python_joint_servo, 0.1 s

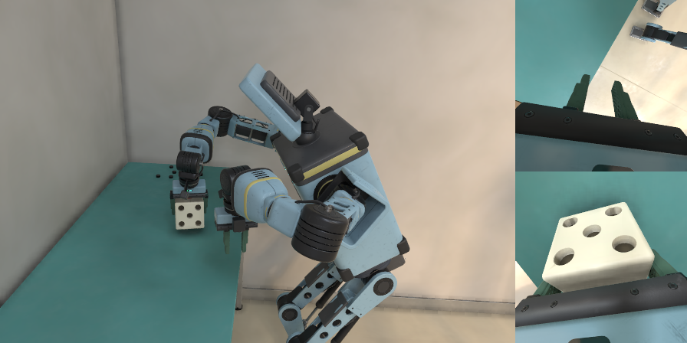R joints 133 21 -106 98 -82 89 -19, 499 -106 73, 1 -20 -98, 100 5 1, 100. L joints 152 61 -109 132 -71 88 -16, 368 255 144, -1 0 -100, -99 -11 1, 36. Torso joints 382. Base. Camera 477 1219 786, -15 -91 -39, -99 14 5
right.servo_j([2.328, 0.367, -1.853, 1.704, -1.428, 1.547, -0.329])
right.gripper.move(0.100)
left.servo_j([2.651, 1.069, -1.899, 2.312, -1.243, 1.531, -0.272])
left.gripper.move(0.036)
torso.move(0.382)
base.move(0.000, 0.000, 0.000)

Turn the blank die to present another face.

right.servo_j([2.325, 0.465, -1.799, 1.751, -1.394, 1.466, -0.370])
right.gripper.move(0.085)
left.servo_j([2.651, 1.070, -1.899, 2.314, -1.243, 1.532, -0.271])
